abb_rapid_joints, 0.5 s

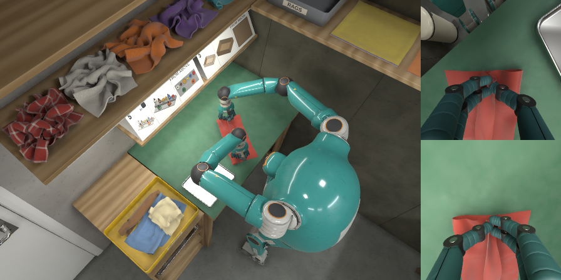R joints 84 43 -84 65 -91 80 -19, 553 -227 22, -8 -11 -99, -52 -84 13, 0, tips 0 -6 143, 12 5 145, -12 6 145. L joints 90 24 -88 96 -95 68 143, 352 -71 23, -8 -12 -99, 61 78 -14, 0, tips 0 5 145, 12 -7 145, -12 -5 147. Torso joints 478. Base. Camera 41 611 1422, 31 -41 -86, -78 -62 1
T_ROB_R: MoveAbsJ [83.8,43.2,-83.9,64.6,-90.9,79.9,-19.0], vmax, fine, tool0;
T_ROB_R: g_MoveTo 0.0;
T_ROB_R: Set_thumb [0.0,-5.6,143.0];
T_ROB_R: Set_index [11.5,5.0,144.9];
T_ROB_R: Set_middle [-11.5,5.7,145.2];
T_ROB_L: MoveAbsJ [90.1,23.7,-88.5,96.2,-94.8,67.6,143.0], vmax, fine, tool0;
T_ROB_L: g_MoveTo 0.0;
T_ROB_L: Set_thumb [0.0,5.1,144.7];
T_ROB_L: Set_index [11.5,-6.7,145.1];
T_ROB_L: Set_middle [-11.5,-4.8,146.9];
Set_torso [477.6];
Set_base [0.0,0.0,0.0];

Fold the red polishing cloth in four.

T_ROB_R: MoveAbsJ [84.2,42.6,-84.5,63.9,-91.0,81.4,-19.0], vmax, fine, tool0;
T_ROB_R: Set_thumb [0.0,6.3,137.0];
T_ROB_R: Set_index [11.5,-3.7,140.8];
T_ROB_R: Set_middle [-11.5,-4.1,141.0];
T_ROB_L: MoveAbsJ [89.4,23.8,-87.9,96.0,-94.2,66.7,141.9], vmax, fine, tool0;
T_ROB_L: Set_thumb [0.0,-10.8,135.9];
T_ROB_L: Set_index [11.5,2.4,141.2];
T_ROB_L: Set_middle [-11.5,10.0,139.6];
Set_base [0.0,-0.1,0.0];
